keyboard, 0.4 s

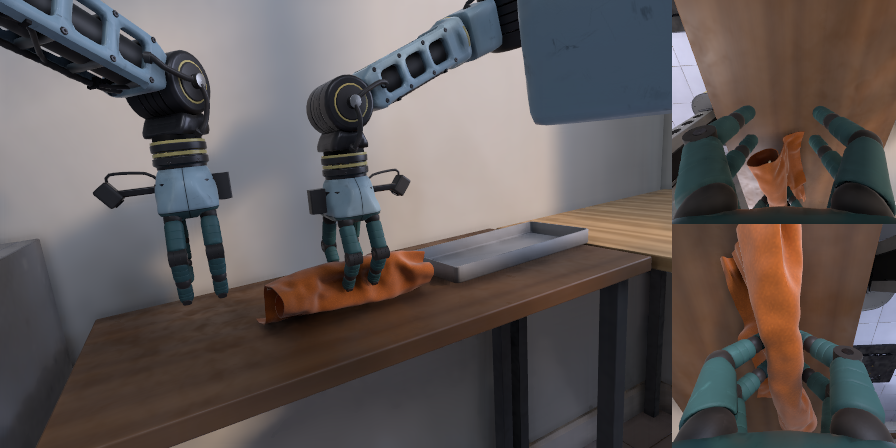R 10 164 495, 0 100 0, 37 0 -93, 16, tips 18 -17 131, 19 15 130, -19 15 130, -19 -17 131. L -175 130 437, 0 100 0, -34 0 94, 59, tips 19 38 131, 19 -38 131, -19 -38 132, -19 38 132. Base. Camera 216, -2 18 98, 99 11 0

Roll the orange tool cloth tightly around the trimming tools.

R> d2 r27 x15
